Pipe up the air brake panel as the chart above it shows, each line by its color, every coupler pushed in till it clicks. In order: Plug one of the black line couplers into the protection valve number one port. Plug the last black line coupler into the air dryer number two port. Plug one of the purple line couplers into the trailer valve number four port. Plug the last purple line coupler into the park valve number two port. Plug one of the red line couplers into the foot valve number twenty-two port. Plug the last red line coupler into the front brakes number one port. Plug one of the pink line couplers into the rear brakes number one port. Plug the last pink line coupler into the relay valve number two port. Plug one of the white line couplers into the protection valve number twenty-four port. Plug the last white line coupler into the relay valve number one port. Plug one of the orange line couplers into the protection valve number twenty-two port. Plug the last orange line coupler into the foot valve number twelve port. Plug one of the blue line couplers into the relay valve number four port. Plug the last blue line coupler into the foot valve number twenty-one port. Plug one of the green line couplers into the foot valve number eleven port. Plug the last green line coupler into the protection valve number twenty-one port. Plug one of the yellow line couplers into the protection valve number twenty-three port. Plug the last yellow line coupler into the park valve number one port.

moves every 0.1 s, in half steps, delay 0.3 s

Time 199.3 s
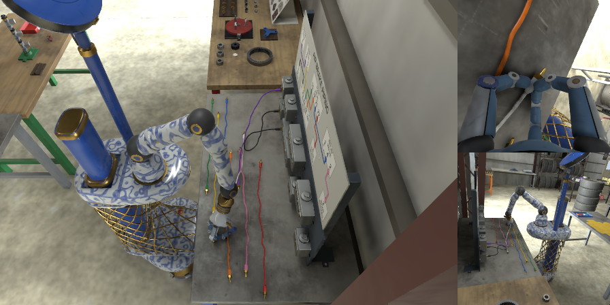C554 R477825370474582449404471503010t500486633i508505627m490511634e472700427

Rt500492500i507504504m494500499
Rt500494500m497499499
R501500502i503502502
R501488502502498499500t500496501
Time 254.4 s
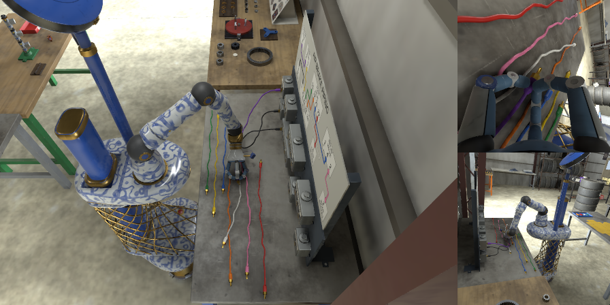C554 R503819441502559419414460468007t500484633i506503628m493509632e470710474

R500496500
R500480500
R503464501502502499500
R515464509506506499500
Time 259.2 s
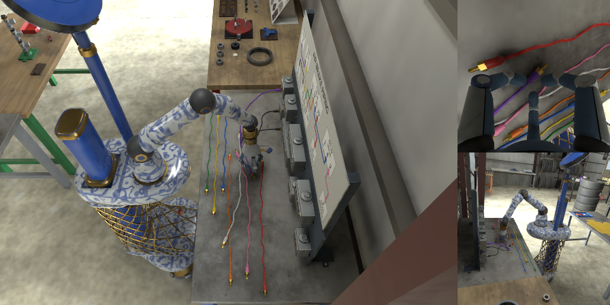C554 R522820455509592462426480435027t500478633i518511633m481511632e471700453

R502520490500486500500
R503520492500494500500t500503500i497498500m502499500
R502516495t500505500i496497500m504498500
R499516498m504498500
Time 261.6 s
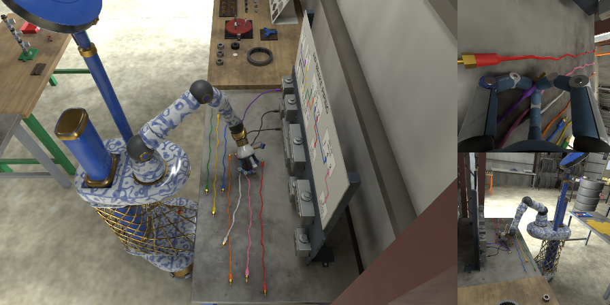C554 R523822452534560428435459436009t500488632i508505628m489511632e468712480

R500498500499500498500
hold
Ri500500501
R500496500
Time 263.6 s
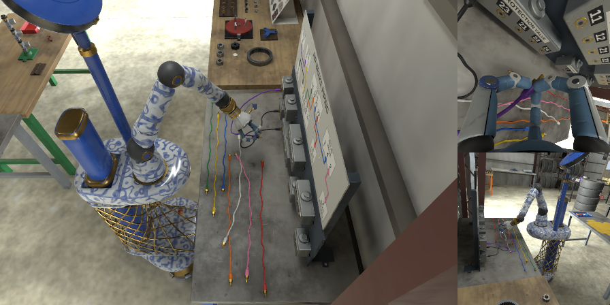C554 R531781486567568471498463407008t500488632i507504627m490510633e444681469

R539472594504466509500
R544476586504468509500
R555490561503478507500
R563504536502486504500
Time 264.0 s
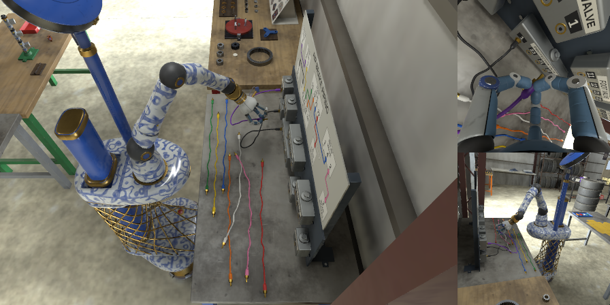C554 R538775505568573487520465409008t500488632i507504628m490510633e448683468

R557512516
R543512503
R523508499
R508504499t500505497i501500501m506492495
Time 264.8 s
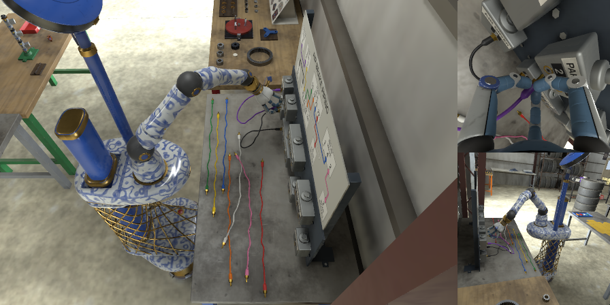C554 R554775517566576498535467412008t500488633i508504628m490510633e459693469

hold
R500500500501500497500
R503498501500500491500
R505498502501502487500i499500500m504493495
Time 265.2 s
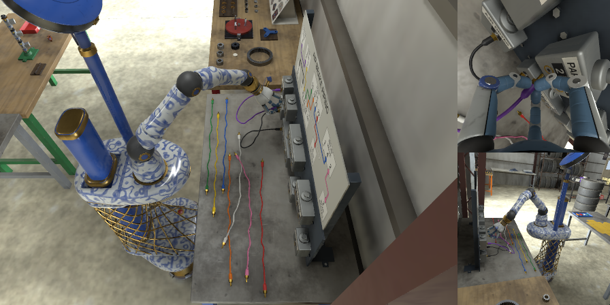C554 R554775517566575498535467412009t500488633i509504629m490510633e459693469

R507498501499502483500
R507500501499502483500e480500530
R507498501499502483500
R505498502500502485500
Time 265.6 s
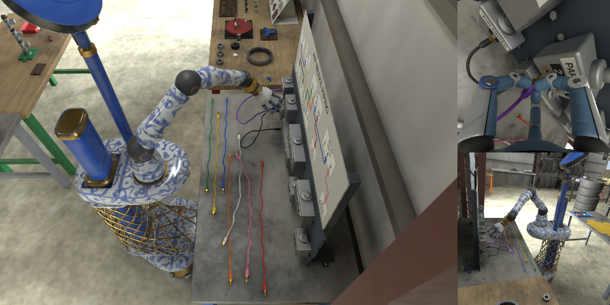C554 R555775517571571497532465412009t500487633i509505629m490510633e457692472

R503498501500502489500m505494495
R502502499499502494500
R505504496
R507506495499500498500
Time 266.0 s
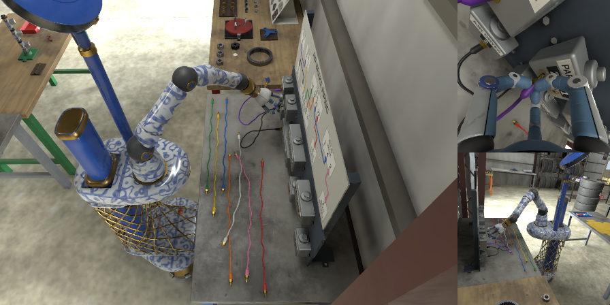C554 R557774517579562496526461412009t500487633i509505628m490510633e454693477

R507506495
R506504498
R506500499
R506494499
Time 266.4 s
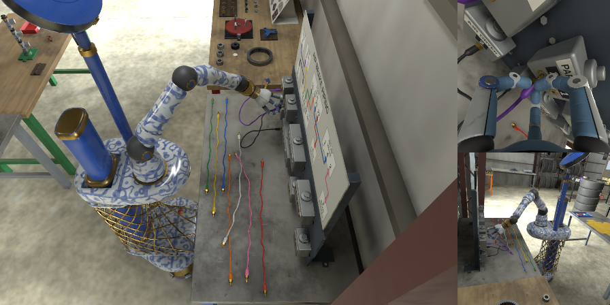C554 R558776517580560495525460412009t500487633i509504628m490510633e454694478

R504490500501500497500
R504488500500498491500t500505497i500500501m506494495
R504488500499498487500t500506496i500499500m507494494
R506490498t500507496i499498499m508494494
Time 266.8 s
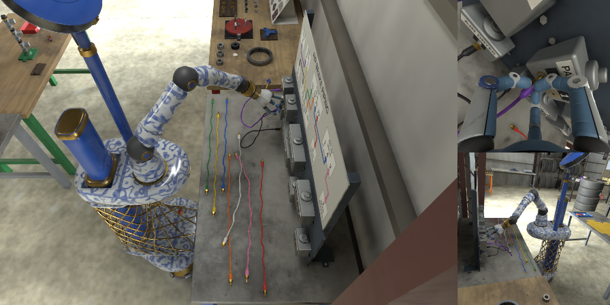C554 R559775517580560496525460412009t500487633i508504628m489510633e455694477

R506492498500500496500i499500499
Ri499500500
hold
hold
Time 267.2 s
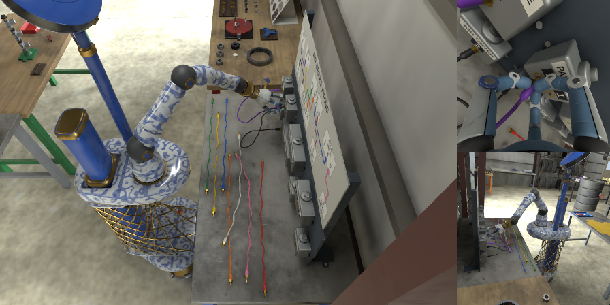C554 R559773517583555496524458412008t500487633i508503628m489510633e453693479

hold
R505498496499502492500
R506498498500502485500t500509494i497498498m512491490
R508498499501500487500t500511494i495498497m513490489
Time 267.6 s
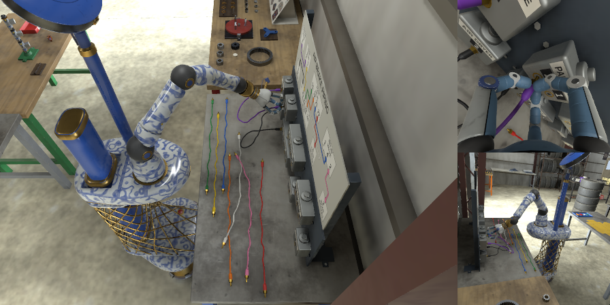C554 R559773517584555496524458412008t500487633i507504628m489510633e453693479

R510496498500500491500
R510496498t500511493
R509498496
hold
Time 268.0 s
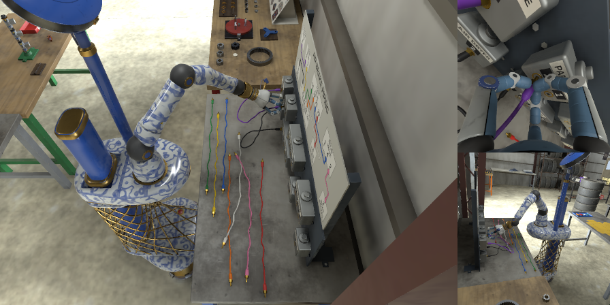C554 R560773517588548496520456412008t500487633i507504627m489510633e452694481

hold
R507498497
Rt500510494i497497498m513491490
Rt500504497i499499499m506496496
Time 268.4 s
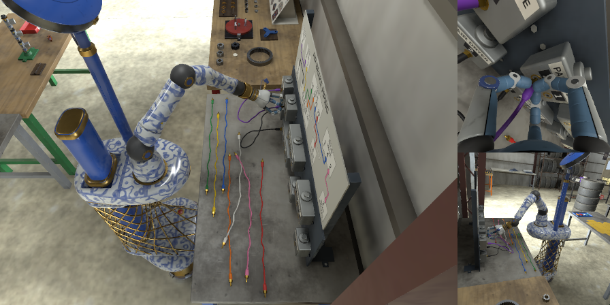C554 R560773517588548496520456412008t500487633i506504627m489510633e452695482

Rt500499500i500501500m500500501
Ri501501500m499501500
Rt500498500i502501500m498501500
Rt500498500i503501500m497501499
Rt500496501i504502501m496502500
Rt500495501i506503503m497500500
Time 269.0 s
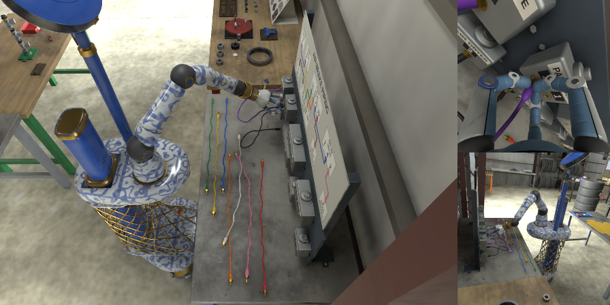C554 R560773517588547496520456412010t500486633i507504627m489511633e452695482

Rt500495500i508505505m497499500
Rt500498500i509506507m498498500
Rt500501500i510507507
R495500498t500501500i511507507
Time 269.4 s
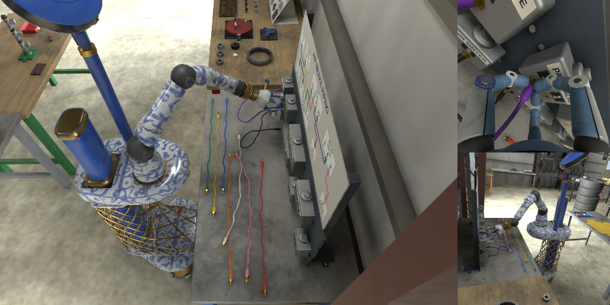C554 R560773517588547496519456412017t500481633i509505627m485512633e452695482

R481504497500498500500i512507506
R471508499
R470508500i501500500
R478504501i496497498
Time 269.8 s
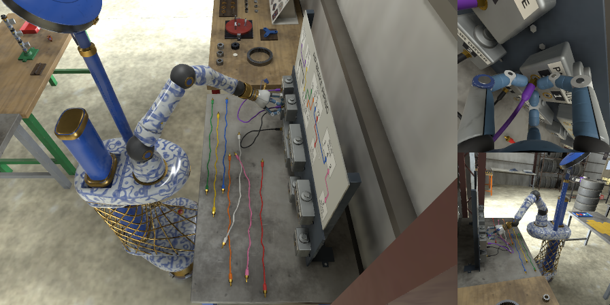C554 R559773517588547496519456412023t500481633i517510633m483510633e451694482

Ri495497498
Ri496498498
Rt500501500m501499500
Rt500505500i495497499m505497500
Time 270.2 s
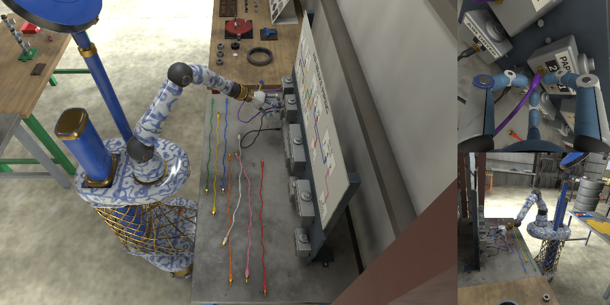C554 R554774517588547497520456412025t500480633i519511634m483510633e449692482

hold
Rt500504500i496497500m505497500
Rt500504500i496497500m505497500
Rt500504500i496497500m505497500
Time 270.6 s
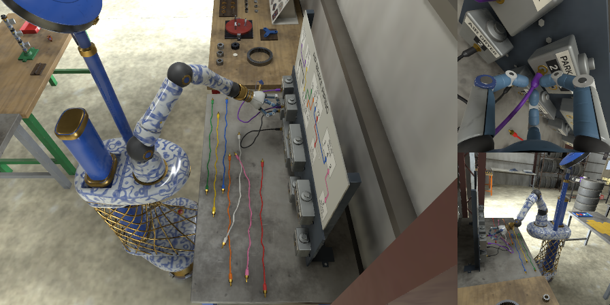C554 R554775517588547497520456412016t500484633i514508633m487508633e449693482

Rt500505500i500500499m501499500
Rt500503500i500501499m500500499
Rt500504497i493497496m507496495
Ri492496496m508495494
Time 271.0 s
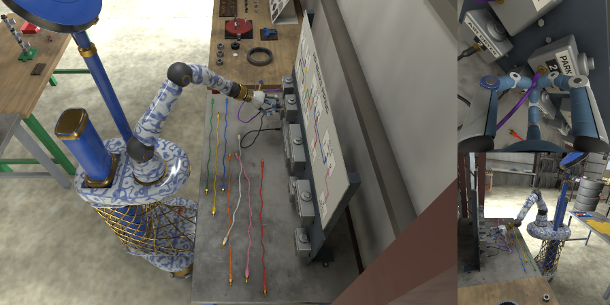C554 R554774517588547497520456412010t500488633i513507634m490506634e449692482

Rt500504496m509494494
Rt500505496i491495495
Rt500506496m510494493
Ri490495494
Rt500507495i489494493m511494492
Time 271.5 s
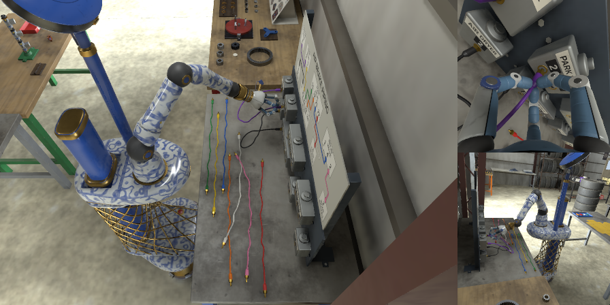C554 R554774517588547497520456413009t500489633i512506633m490506634e449692482

Rm512493491
R502500499t500508494i488494492m513493490
R502498499i487493492
R506496499t500509493i486493491m514492489
R508494499t500510493i486493490m515492488
R513496499
R517498499500500500500t500511492i485492489m516491487
R519498498m517491486
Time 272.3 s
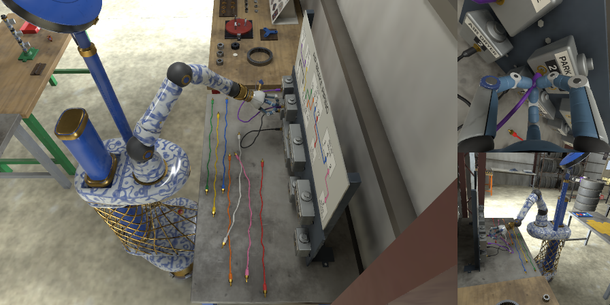C554 R554774517588547497520456413008t500488633i511506632m489505634e449692482

R523498497t500512491i485491489m518491485
R527498497
R527500497t500513490i484491488m520491484
R525500498
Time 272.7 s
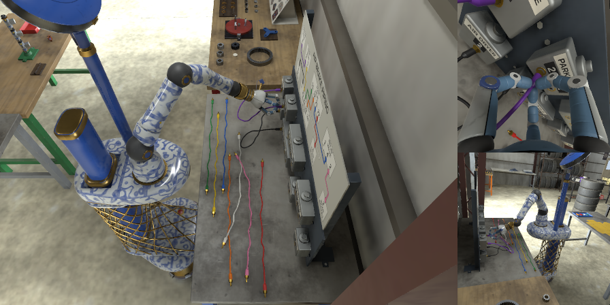C554 R556773517588547497521456413008t500488633i510506631m489505634e450693482

Rt500515490i483491487m521490483
R516500497
R506502498t500516489i482490486m522489481
R501502497
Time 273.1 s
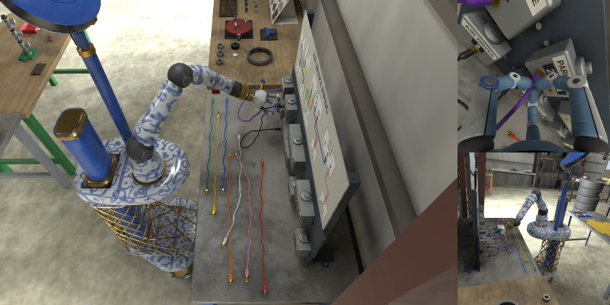C554 R556773517588547497521456413008t500488633i510505631m488504633e450693481

Rt500516488i481489484m523489479
hold
Rt500517487i480489483m524488478
Rt500518486i480488482m525488477
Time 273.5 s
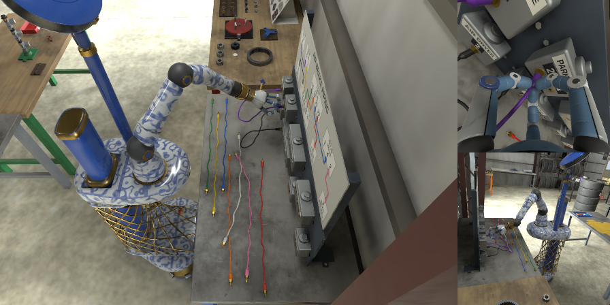C554 R556773517588547497520456413008t500488633i510506631m489505634e450693481

Rt500514489i483490486m521490481
Rt500504495i494497495m509497491
Rt500493499i506504501m496504498
Rt500491500i509506502m493506499
Rt500490501i511507503m491507500
Rt500496501i506503502m494504501
Rt500499500i502501500m498501500
hold
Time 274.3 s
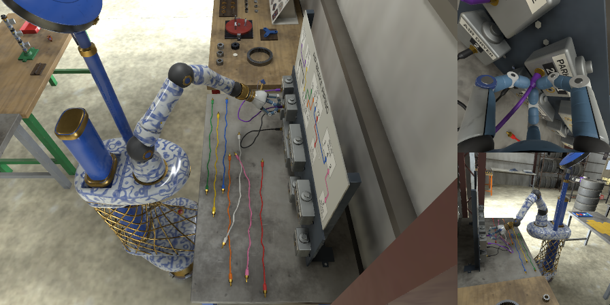C554 R556774517588547497520456413024t500479633i517510632m483509632e450693481

R489492500i499500500
R474482500
R459470500
R450462500e460464489
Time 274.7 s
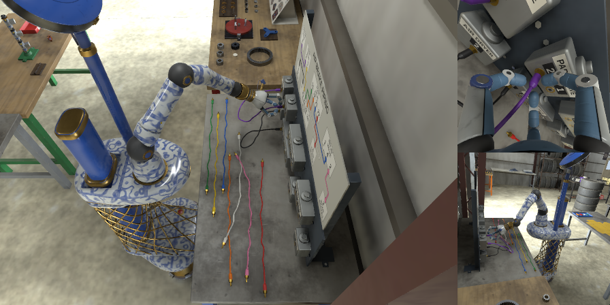C554 R556774517588547497520456413028t500478633i519511632m481511632e450692481

R452464484501488506500e457452466
R457472462499472513500
R472490440497458519500
R486514432497450523500
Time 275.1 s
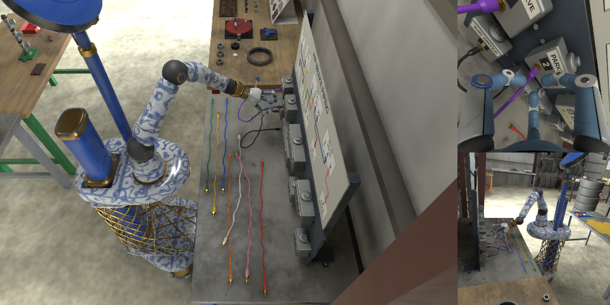C554 R546766516588548500524456413027t500478633i518511633m481511632e442684477

R493534433493450525500
R495540439493454523500
R495542443492456521500
R496550441492452521500
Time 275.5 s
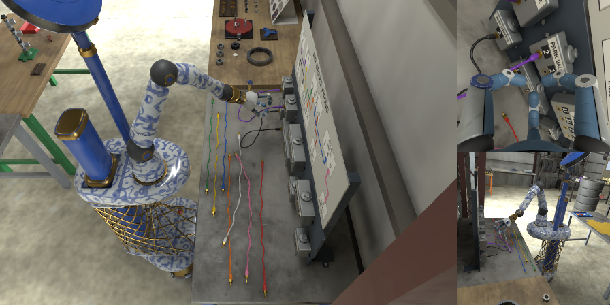C554 R541767506578558523553459426027t500478633i518511633m481511632e442676458

R498556435489448520500
R500560430488446518500
R497566429486444517500
R499570428483444516500
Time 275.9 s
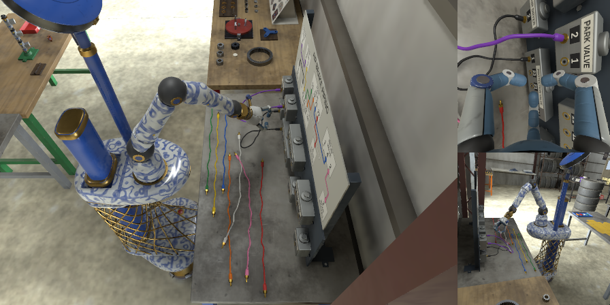C554 R539778494557571540580464451027t500478633i518511633m481511632e454681431

R500574430480444515500
R496574432479446511500
R495574433478446510500
R496568441479452507500
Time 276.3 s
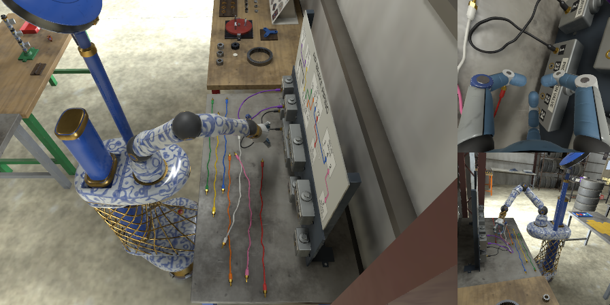C554 R537795477526584548596472497027t500478633i518511633m481511632e465697410

R499564452482462504500
R497552473489476500500
R498540490
R499524498498498501500
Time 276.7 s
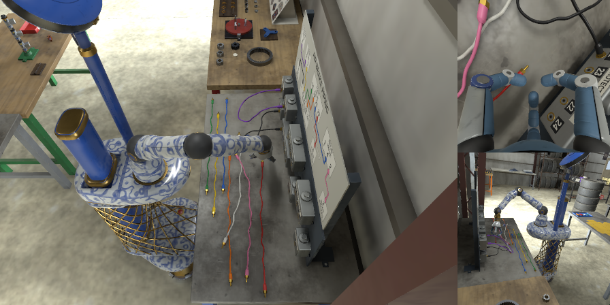C554 R536809465507591542593479531027t500478633i518511633m481511632e472710406

R500508500498500501500
hold
R500498500
hold
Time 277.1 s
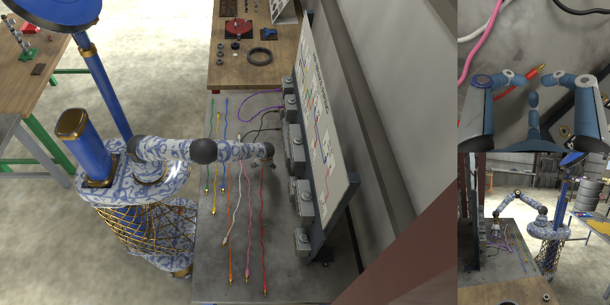C554 R535817463503592539590481539027t500478633i518511633m481511632e474714406

hold
R500512504500494500500
R500526511500488500500
R499534513500486500500
R497536514500488500500
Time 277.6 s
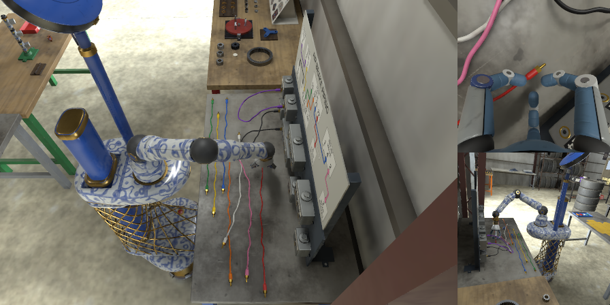C554 R535817463503592539590481539027t500478633i518511633m481511632e474715406

R498532512500492500500
R500524509t500503500i498498500m502499500
R500514504t500505500i496497500m504498500
R500514500i497498502
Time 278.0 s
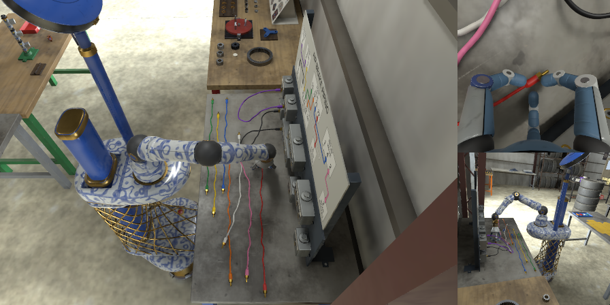C554 R535825466499592539586481548027t500478633i518511633m481511632e478721408

R499516498t500504500m504498500
R499516498t500503500m504498500
R499516498
Rt500500499i500500502m501499499
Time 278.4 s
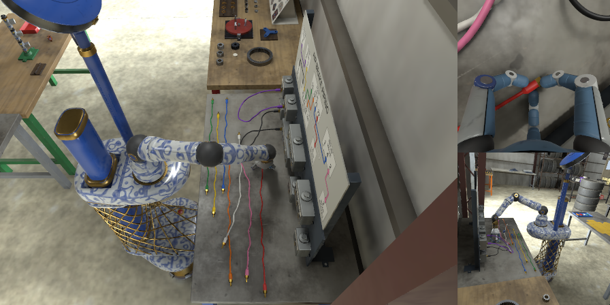C554 R535825467499592540586480548021t500483633i517510630m485509632e478722408

Rt500503497i497498500m505497496
Rt500505496i493496498m508495494
R499512498t500506497i492495498m508495494
R499508498500500500500
R499504498513500501500i493496500
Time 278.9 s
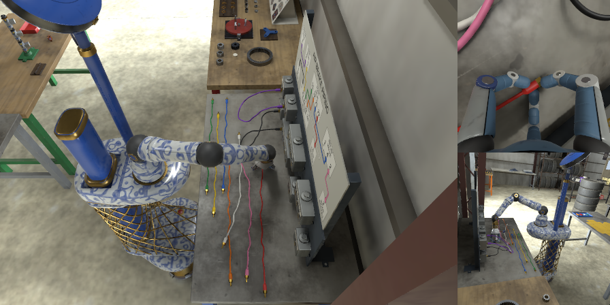C554 R535826467499592540586480548017t500485631i518510628m488508631e478722408

R499500498527500501500m508494495
R500498496536500502500t500505497i498499502
R501496497538500501500
R501496497538500501500m507492493
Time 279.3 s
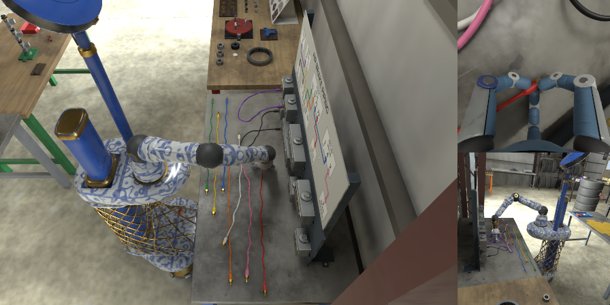C554 R535826467499589546586477546013t500486631i513507627m488508631e477726403

R502496499538500501500
R501496497539500500500
R501492497538502501500
R499484498524502500500i497499499m507491493
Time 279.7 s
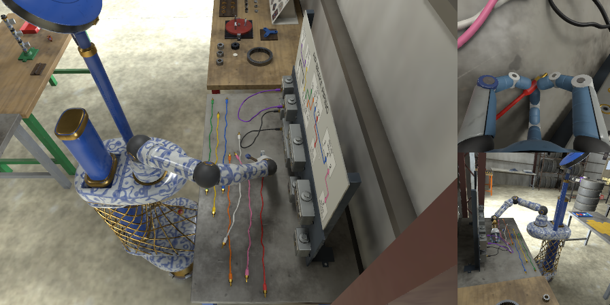C554 R535824467498572569586466538012t500487631i513507629m489509632e473739391

R500476500
R500480500t500504498i499501500m505492495
Rt500503498i501502501m504493495
hold
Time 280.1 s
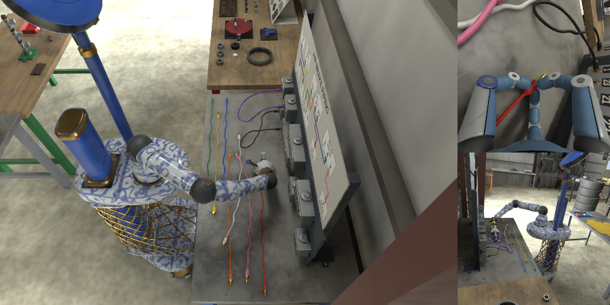C554 R535821467499559581586460531012t500486631i512507629m488508632e470748385

hold
hold
R498478501500502500500
R496454502498506501500
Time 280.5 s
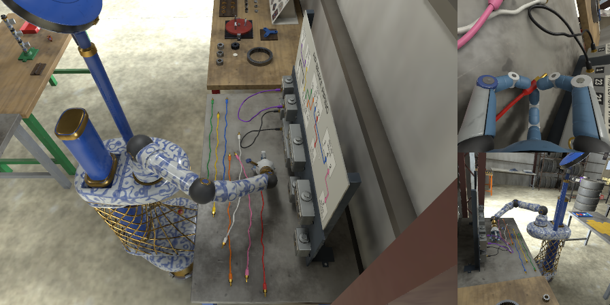C554 R535820467499559581586459531012t500486631i512507629m488508632e470747385

R494434501496516500500i502502502m504493496
R489422500496526500500t500503499
R483414501496532500500i503503502
R480412500494534502500
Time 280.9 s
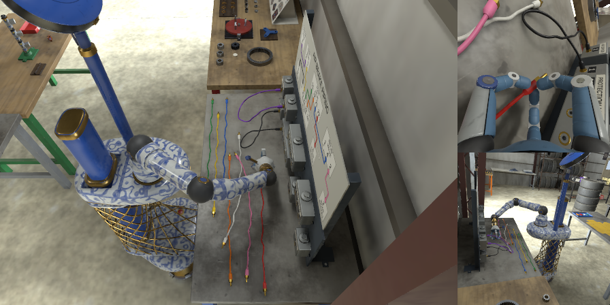C554 R535811467504560580588460526013t500486631i512507629m488508632e467739383

R480412500493536503500
R483414501493538503500
R485418500494538502500
R489430494494536502500t500504497i501502501m505492494
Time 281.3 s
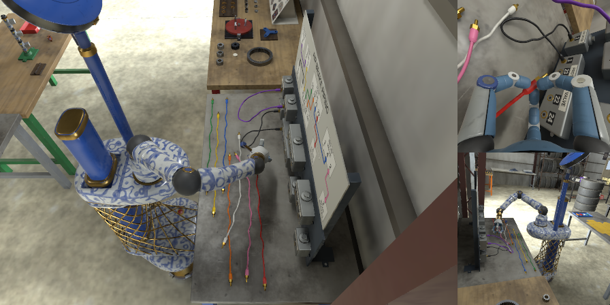C554 R532793467523564573592462505013t500486632i512507629m488508632e457715381

R496454480495536504500m506491494
R505480467497538503500
R510490458496538502500
R510492458496538502500i502502503m504493495
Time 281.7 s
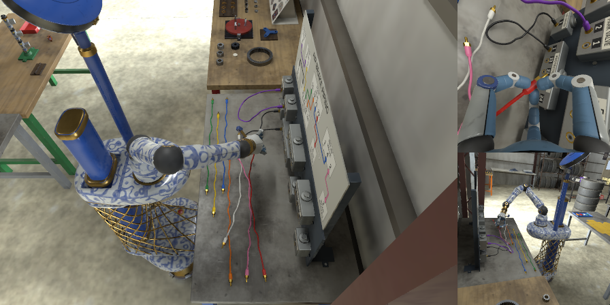C554 R530778465541568561591463480013t500486631i512507628m488507632e445694389

R511490460497538503500i502502502m505492494
R511492460497538503500i501502502m506492494
R511492460497538503500
R511492460497538503500t500505497
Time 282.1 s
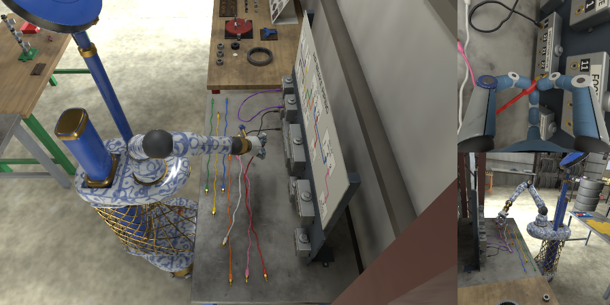C554 R533776454556570544581465453013t500486631i512507628m488507632e440685396

R511492460495538504500
R511492460496538506500
R511490460498538505500
R512492458498540505500
